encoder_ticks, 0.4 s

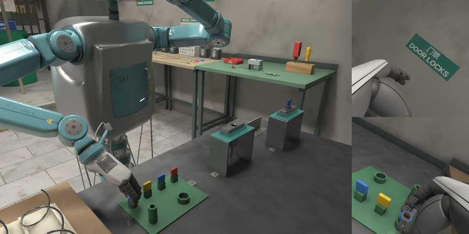R joints 28 83 -54 125 19 -36 91, 433 -327 837, 13 29 -95, 98 -19 8, 15, tips 15 29 124, 24 59 126, 6 59 125. L joints 100 16 -55 120 21 -92 145, 504 -39 1358, 56 -83 -7, -83 -55 -8, 96, tips 15 12 123, 21 -106 124, 4 -106 125. Torso joints 281. Camera 824 -695 1269, -52 77 -37, 83 56 -1
2368,2998,1431,3475,2267,1638,3080,15,15,29,124,24,59,126,6,59,125,3190,2226,1417,3417,2285,1007,3701,96,15,12,123,21,-106,124,4,-106,125,281

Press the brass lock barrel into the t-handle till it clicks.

2384,3021,1442,3499,2306,1627,3065,0,16,40,122,23,53,124,6,54,123,3190,2227,1417,3417,2285,1006,3701,96,15,12,123,21,-106,124,4,-106,125,281
